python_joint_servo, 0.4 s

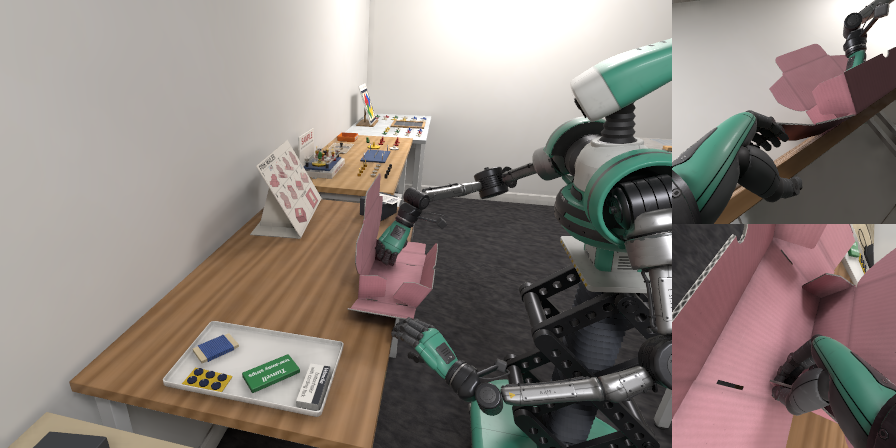R joints 57 32 -62 90 52 -66 -30, 551 -85 795, 22 -32 -92, 31 92 -25, 0, tips 15 33 124, 21 45 121, 5 45 122, -12 46 120, -27 48 109. L joints -12 33 3 88 -24 46 55, 465 276 786, 71 -51 -48, -40 27 -88, 54, tips 15 -12 124, 21 -81 125, 4 -81 126, -13 -82 121, -27 -84 109. Torso joints 240. Base. Camera 447 1092 1437, 21 -89 -40, -97 -24 1
right.servo_j([1.003, 0.552, -1.085, 1.563, 0.909, -1.147, -0.520])
right.gripper.move(0.000)
right.move_thumb(0.015, 0.033, 0.124)
right.move_index(0.021, 0.045, 0.121)
right.move_middle(0.005, 0.045, 0.122)
right.move_ring(-0.012, 0.046, 0.120)
right.move_little(-0.027, 0.048, 0.109)
left.servo_j([-0.206, 0.575, 0.048, 1.544, -0.423, 0.811, 0.956])
left.gripper.move(0.054)
left.move_thumb(0.015, -0.012, 0.124)
left.move_index(0.021, -0.081, 0.125)
left.move_middle(0.004, -0.081, 0.126)
left.move_ring(-0.013, -0.082, 0.121)
left.move_little(-0.027, -0.084, 0.109)
torso.move(0.240)
base.move(0.000, 0.000, 0.000)

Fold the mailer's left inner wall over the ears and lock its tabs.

right.servo_j([0.986, 0.548, -1.096, 1.523, 0.916, -1.124, -0.546])
right.move_thumb(0.019, 0.067, 0.109)
right.move_index(0.019, 0.038, 0.118)
right.move_middle(0.004, 0.042, 0.121)
left.servo_j([-0.232, 0.783, 0.021, 1.758, -0.480, 0.644, 1.183])
left.gripper.move(0.061)
left.move_thumb(0.015, -0.009, 0.124)
left.move_index(0.021, -0.086, 0.125)
left.move_middle(0.004, -0.084, 0.126)
left.move_ring(-0.013, -0.085, 0.121)
left.move_little(-0.027, -0.087, 0.109)
torso.move(0.239)
base.move(0.000, 0.000, -0.001)
